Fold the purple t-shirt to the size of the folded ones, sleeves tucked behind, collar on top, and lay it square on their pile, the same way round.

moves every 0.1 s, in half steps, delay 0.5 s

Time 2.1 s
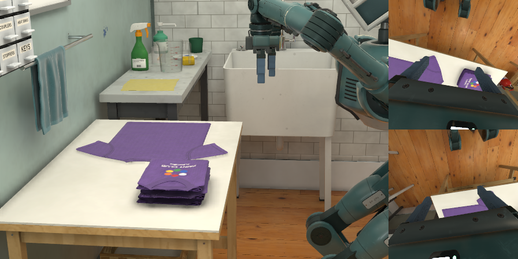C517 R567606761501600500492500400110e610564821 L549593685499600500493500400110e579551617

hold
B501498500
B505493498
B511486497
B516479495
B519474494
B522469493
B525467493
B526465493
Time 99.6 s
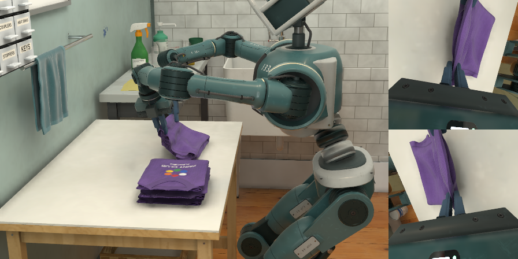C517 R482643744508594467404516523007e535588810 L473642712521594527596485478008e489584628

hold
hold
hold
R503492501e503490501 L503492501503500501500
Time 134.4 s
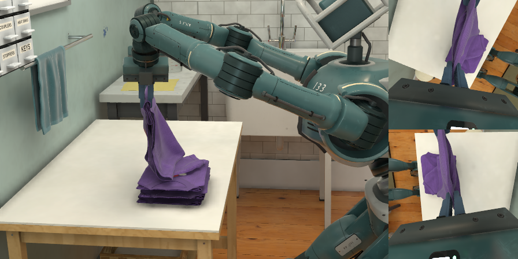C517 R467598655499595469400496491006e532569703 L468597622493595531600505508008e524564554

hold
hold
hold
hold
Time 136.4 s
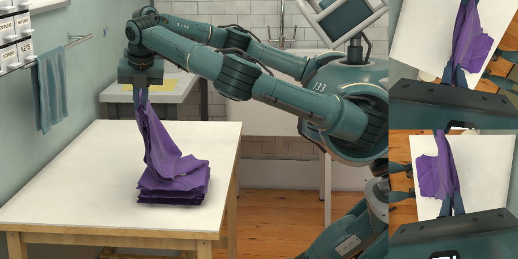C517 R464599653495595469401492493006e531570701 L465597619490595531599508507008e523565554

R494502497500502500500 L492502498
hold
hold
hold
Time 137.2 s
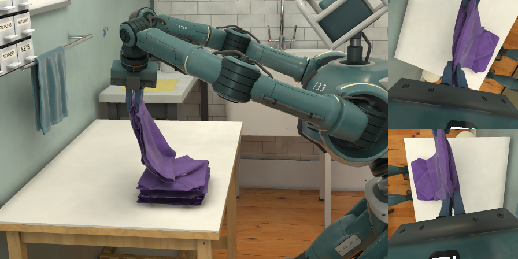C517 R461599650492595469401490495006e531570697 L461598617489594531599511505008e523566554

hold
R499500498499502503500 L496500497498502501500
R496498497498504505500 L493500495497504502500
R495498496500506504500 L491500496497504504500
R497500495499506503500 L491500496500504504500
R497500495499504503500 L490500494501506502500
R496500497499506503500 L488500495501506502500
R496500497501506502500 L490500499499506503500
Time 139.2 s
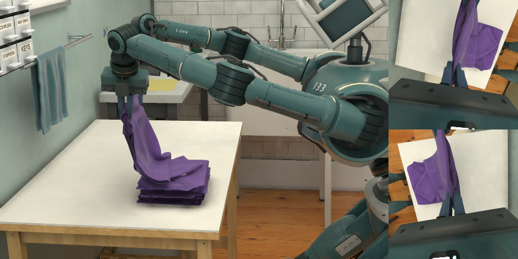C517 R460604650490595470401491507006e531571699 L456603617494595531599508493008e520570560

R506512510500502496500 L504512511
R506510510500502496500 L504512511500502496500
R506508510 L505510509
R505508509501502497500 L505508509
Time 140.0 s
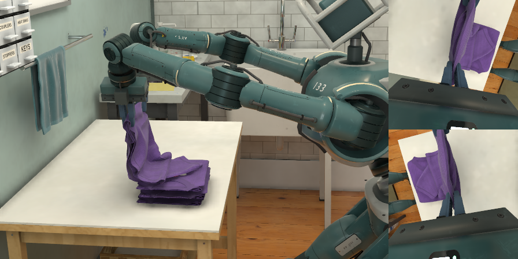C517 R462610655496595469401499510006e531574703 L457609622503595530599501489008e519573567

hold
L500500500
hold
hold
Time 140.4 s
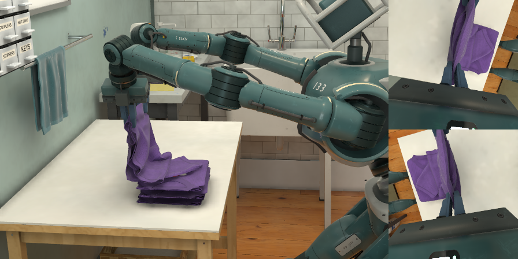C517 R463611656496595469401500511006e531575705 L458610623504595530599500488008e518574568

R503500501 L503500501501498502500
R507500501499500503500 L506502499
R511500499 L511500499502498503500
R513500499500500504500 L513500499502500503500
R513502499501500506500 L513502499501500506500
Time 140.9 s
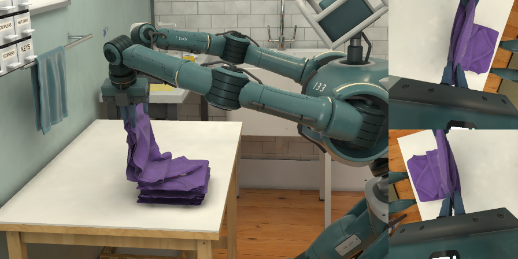C517 R463612656496595469401500511006e531575705 L458610623504595530599500488008e518574568

R514502501501500506500 L515504498501502506500
R517504502501502506500 L518504499501502506500
R519504501501502506500 L519504501501500506500
R521504500500500509500 L521506500500500509500
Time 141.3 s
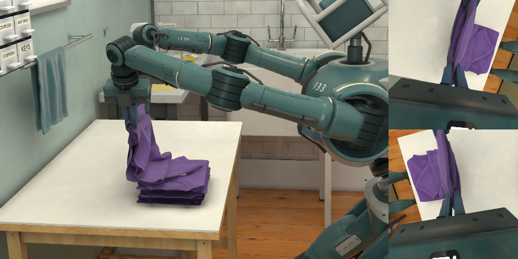C517 R464612656495595469401498511006e532575707 L459610623502595531599502490008e519574564

R522506499500500509500 L521506497500500509500e512490464
R522508499501500511500 L522506499500500509500e514490464
R523508501501500511500 L525508500501502511500e513492465
R525508500502500512500 L527510499502502512500
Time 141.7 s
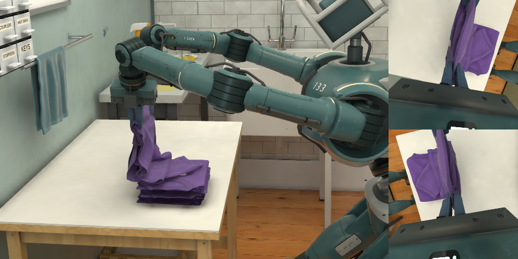C517 R467612656491595470401494511006e534574713 L462611623497595532599506489008e520573557

R527508499501500513500 L527508499502500512500
R528512501501500513500 L528510501502500512500
R528514501502500515500 L530516500502500515500
R528516501503500517500 L530518500502500515500
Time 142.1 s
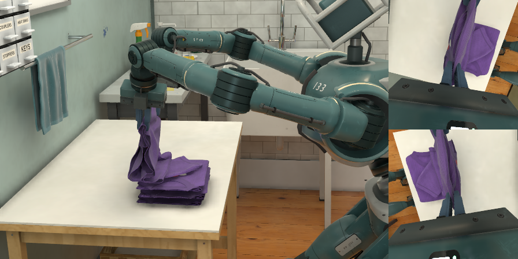C517 R472614656484594471402487511006e538574719 L467612623491594532599513490008e522571550

R530518500503500517500 L530518500503500517500
R531522501501500518500e525496528 L530520500501500518500
R530522500501500518500e524498526 L530522497501500518500
R529520498501500518500 L530522500503502517500
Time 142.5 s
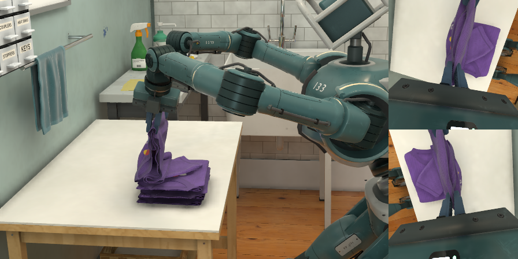C517 R478616656475593471403477511006e542574726 L472614623482592534597523490008e524571542

R527522499503500517500 L527522499503502517500
R527524499503500517500 L527524499501500518500
R525524500503500517500 L526522497501500518500
R524524498503500517500 L526524497503500517500
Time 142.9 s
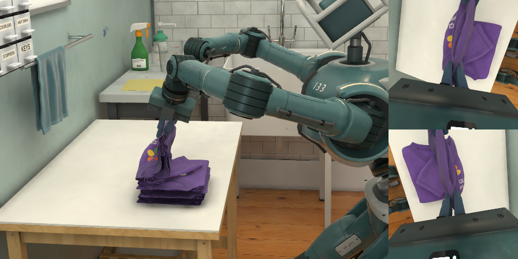C517 R484620656464589473407465510006e547574732 L478618622470589535593535490008e528570536

R522526499503502517500 L524524498503500517500
R522526499502500515500 L521526497502500515500
R521524500502500515500 L521526500502500515500
R518524499502500515500 L520524498501500513500
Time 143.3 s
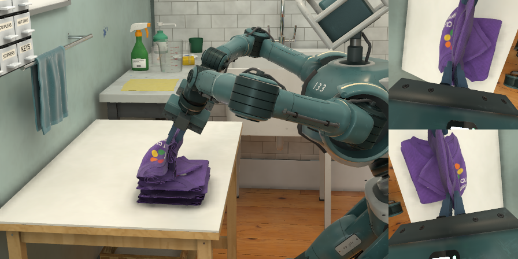C517 R490624655452584474412453510006e550575736 L484623622459584536588547490007e530570531

R515522498501500513500 L517522497502500512500
R513522499500500512500 L512522498501500511500e497512499
R511520499501500511500e496512500 L511522499501500511500e496510505
R509518500501500511500e495508498 L509518500500500509500e495512503
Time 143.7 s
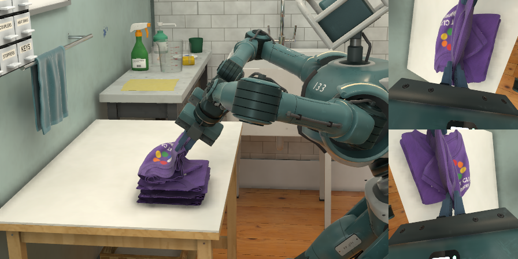C517 R495630655442578475419443509006e552578739 L489628622449577537581558491007e531572529

R509516500502500508500 L509516500500500509500
R509516500501500506500 L506516499499500507500
R506514499501500506500 L506514499501500506500
R504512500501500506500 L504512500501500506500
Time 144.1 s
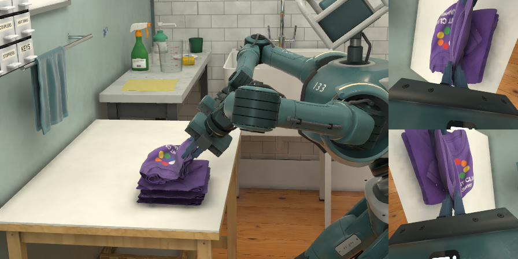C517 R498635655435572476425435509006e552582740 L493633621442572538575565492007e530575528

R503510501500500504500 L504510500501500506500
R503510501500500504500 L503510501500500504500
R502508499 L502508499
L502504499
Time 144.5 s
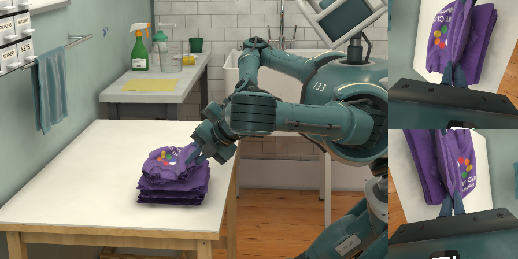C517 R500638654430568477429430508006e551584740 L495637621437568538571570492007e529578528

hold
hold
hold
hold
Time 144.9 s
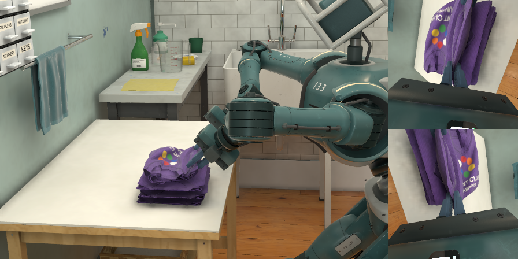C517 R501641654428565477432427508006e550587740 L496639621435565539568573493007e528581528

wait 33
R503502501499502503500 L502500499499500503500
R505502502 L504502500
R507504501 L507502501
R507504501 L509504500
R510504501 L509504500
R512504500 L511504499
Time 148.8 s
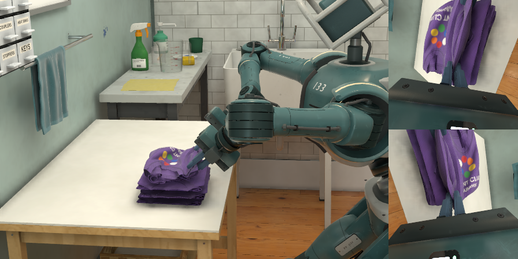C517 R501641654428565477432427507006e550587739 L496640621435565539568573493007e528582528

R511504499 L511504499
R509506500 L509506500
R507506501 L506506499
R504504500 L504504500
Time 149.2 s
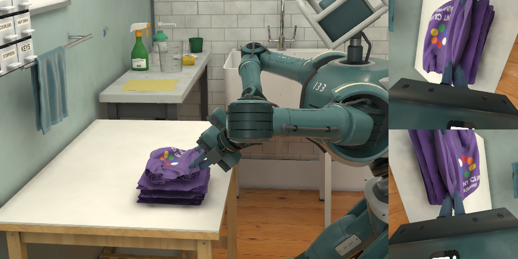C517 R502642654427564477433426508006e550588739 L497640621434564539567574493007e528582529

hold
R502500499
L502500499
hold
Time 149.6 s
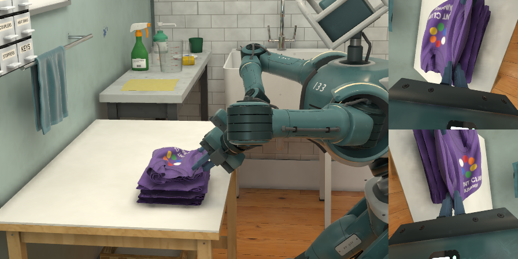C517 R505643654427564477433426508006e550589740 L499641621434564539567574493007e527583529

hold
hold
hold
hold
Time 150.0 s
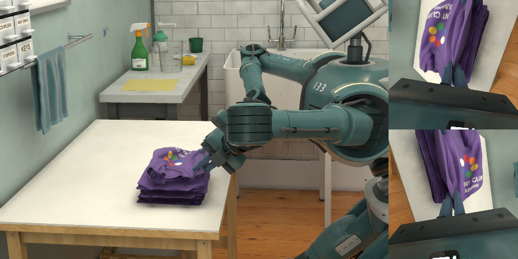C517 R505643654427564477433426508006e550589739 L500642621434564539567574493007e527583529

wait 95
R495500498 L496500497499500498500
R491500496502500499500 L493500495
R490500494 L490500494
R490498494500500500518 L490500494500500500517
R493498495
R496498497 L497498499
R500498500
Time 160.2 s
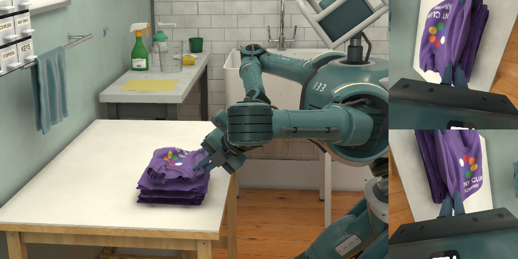C517 R505643654427564477433427508006e549589739 L500642621434565538568573492007e527583529

hold
R504500500501500497500 L504498500501500497500
R507500501500500496500 L508498498500500496500
R511498499499498494500 L511498499499500494500
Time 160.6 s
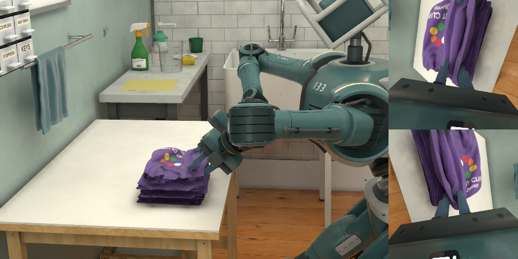C517 R503643653427565477432427508024e548589738 L498641620434565538568573492024e528583527

R511498499498500492500 L512500500498500492500e501488502
R513498499500500491500 L513498499500500491500e504484503
R515498498500500491500 L515498498500500491500
R518498499499500489500e503482498 L518498499499500489500
R520498498499500487500e504482503 L520496498498500488500
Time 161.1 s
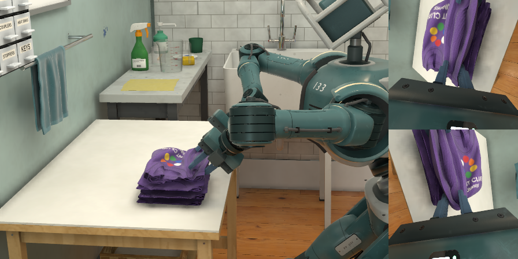C517 R504643653428566477431428508024e548588738 L499641620435566538569572492024e529583527

R521496497498500485500e505486504 L521494497498500485500
R524496498498500485500e505486502 L524496498497500483500
R524494498497500483500 L522494499497500483500
R522492499499500482500 L522492499497500483500
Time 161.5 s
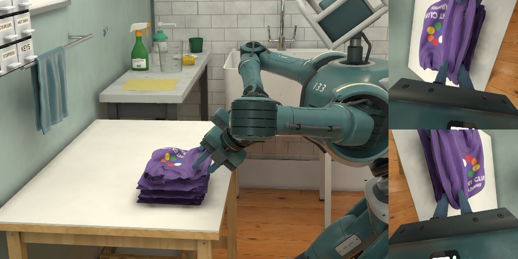C517 R507642653432570477427432508024e549587738 L502641619440570538573568492024e529580527

R518486499498500480500 L518486499499500482500
R515482498498500480500 L515482498498500480500
R512470500497500479500 L512472498497500479500
R509462500497500479500 L509462500497500479500
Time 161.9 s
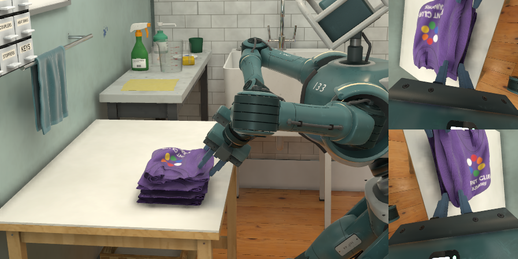C517 R511642652440576476420440509024e550583739 L506640619447577537580559491024e530577527

R506458499497500479500 L506456499497500479500
R504460500498500480500 L503458501497500479500e509476500
R498458501498500480500 L497458502498500480500
R494458501499500482500 L492460502497500483500
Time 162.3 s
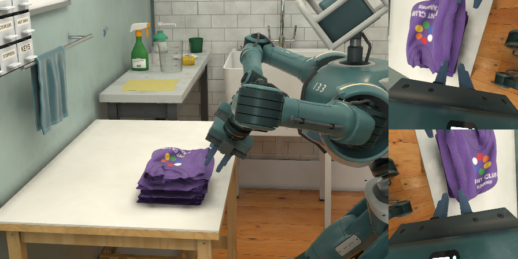C517 R515639652451584475413452510024e552580739 L510637619458584536587548490024e532574526

R487460501497500483500 L487460501498500485500
R484462500498500485500 L484460500498500485500
R482464501499500487500 L482464501499500487500
R482464501499500489500e496484489 L480468502499500489500
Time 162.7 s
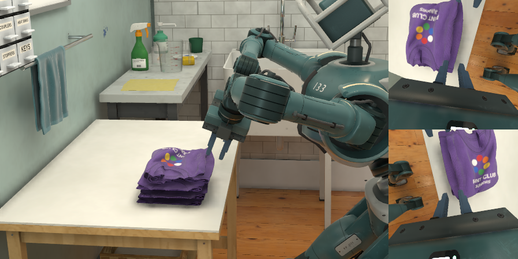C517 R517630652465590473406466511024e554576740 L512628619472590534594533489024e534569526

R482470501500500491500 L483472503500500491500
R485476502499500494500 L485474502498500492500
R491488500500500496500 L491486500
hold
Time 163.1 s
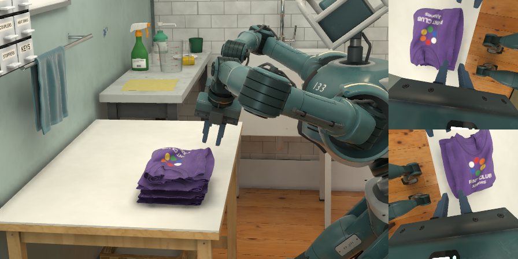C517 R514621652476593472403479511024e553573738 L509620619483593533597522489024e534567527

R500500500500500500500 L500500500
hold
R498500501500500500514 L497500499500500500514
R497500504 L496502497
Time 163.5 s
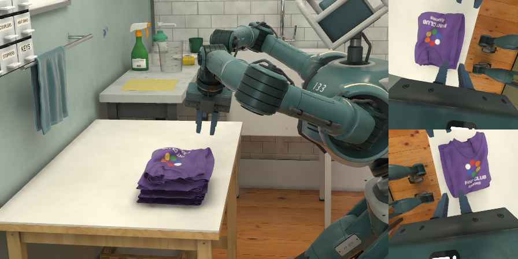C517 R511615652483594471402485511024e552571736 L506613619490594532598514489024e533566530

R495502507502500499523 L493504495497498499523
R491506508 L487506498
R484510504501500497520 L482510501499500498520
R479512503500500496500 L477512504500500496500
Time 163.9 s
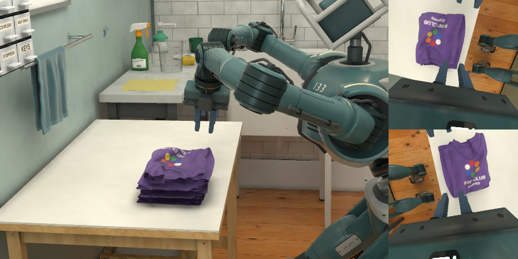C517 R510614652484594471402486511025e552570736 L505613619491594532598514488025e533566530

R474514503500500496520 L475514505499500494520
R471518505500500496500 L473518506499500494500
R469522506501500493520 L471522505500500496520
R471524505501500493500 L468524504500500496500e488508516
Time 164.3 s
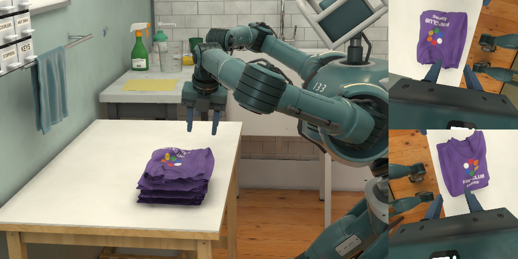C517 R509615653484595472401487511057e552571736 L503614619491595531599513489057e532566531

R470524503499500494520 L470526503499500494520
R470528503499502494500 L471526502499500494500
R471532502500502496500 L471530502499500494500
R471534502500500496500 L471534502500500496500
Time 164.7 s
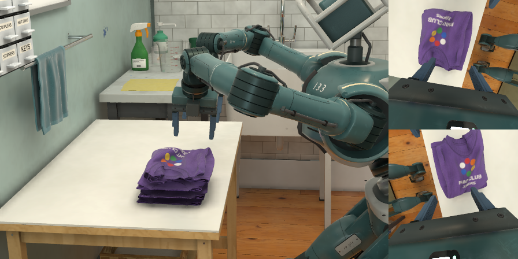C517 R503618654488595472401491511086e549573734 L498617620495595530599509489086e530568533

R473536501500500496500 L474536503500500496500
R478536501500500496500 L478536501500500496500
R485536502498500497500 L483536503
R491532500e494512497 L491534500
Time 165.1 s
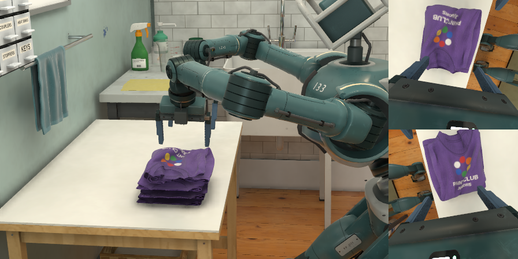C517 R497624655493596471401496512110e545576732 L491623620499596530599504489110e527571537

R496530500e497506499 L496530500
R497528499 L500528500
R500528500 L500528500
R500524500 L500524500
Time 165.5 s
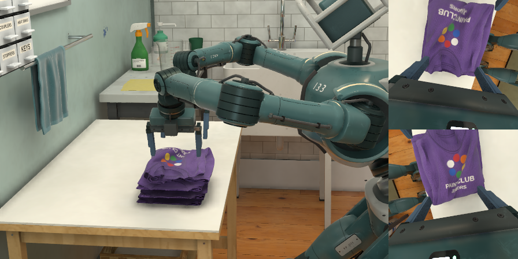C517 R492632656496596471401499511110e542580729 L486630621503596529599500489110e524576540

R500522500 L500522500
R500520500 L500520500
R500518500 L500516500
R500514500 L500512500
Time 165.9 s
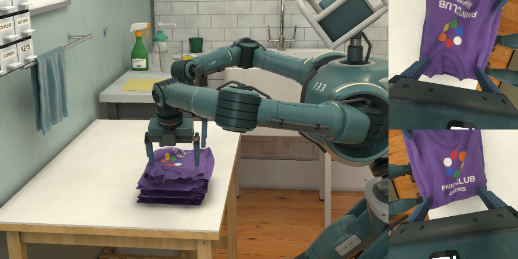C517 R491638655496595470401500511110e541583729 L485637621503596529599501489110e522579541

R500510500 L500512500
R500508500 L500510500501500497500
R500506500
hold
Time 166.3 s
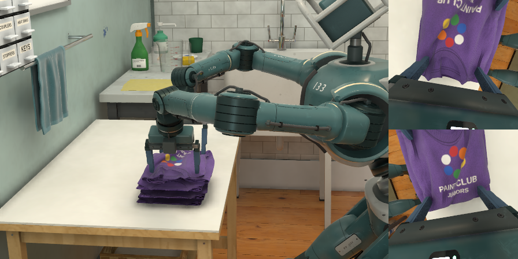C517 R491643655496595470401500511110e541585729 L485642621503596529599501489110e522581541

hold
hold
hold
hold
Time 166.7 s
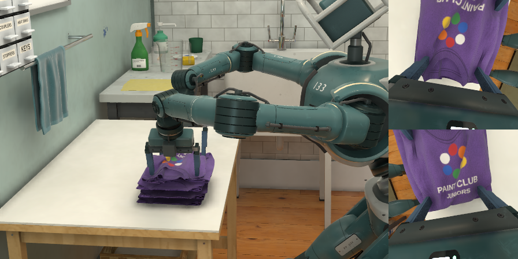C517 R491644655496595470401500511110e541586729 L485643621503595530599500488110e522582541

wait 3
R498504501 L499504498
L497504499
R496504500 L496506500
R493504499 L495504498
R491504500 L492504498
R490504499 L490504499
R490504499 L491504500
R488504500 L491504500
R489504501 L490504499
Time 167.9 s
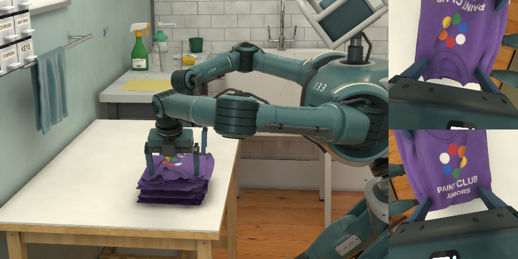C517 R490645656497595470401500511110e541586729 L485643621503595530599500488110e522582541

R491504500 L492502498
R493504499 L493502499
hold
hold
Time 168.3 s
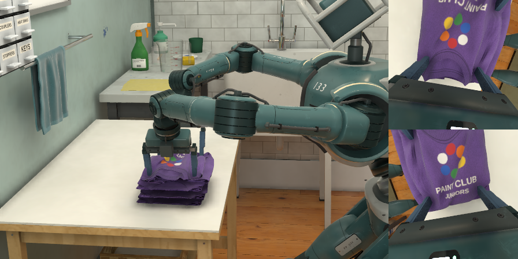C517 R489645655497595470401500511110e540586728 L483643621504595530599500488110e521583541

R496502500
hold
hold
hold
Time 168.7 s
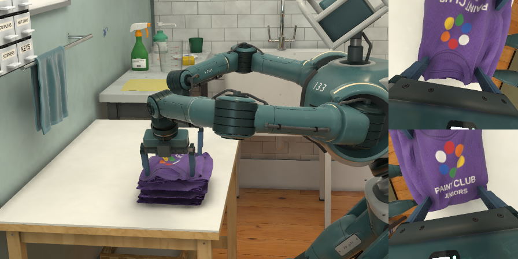C517 R488645655497595470401500511110e539586727 L482643621504595530599500488110e521583542

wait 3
R497490499501500502500 L497486499498498501500
R497474499 L497470499
R497458499501500502500 L498456501
R500450500 L501450502
R502444499 L503444501e508466502
R504442500501500502500 L504444500e511466499
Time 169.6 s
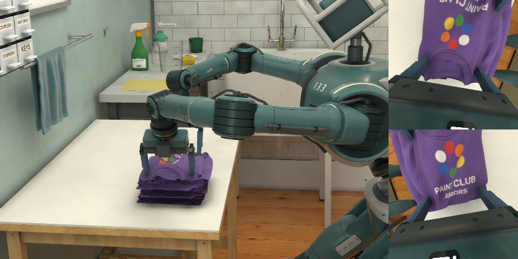C517 R487645655497595470401500511110e539586727 L482643621504595530599500489110e521583542

R513442499 L512442498499500503500e512470493
R522444499501500502500 L521444497500500504500
R533448498500500504500 L531446499500500504500
R539452496501500506500e522468515 L537450497500500504500
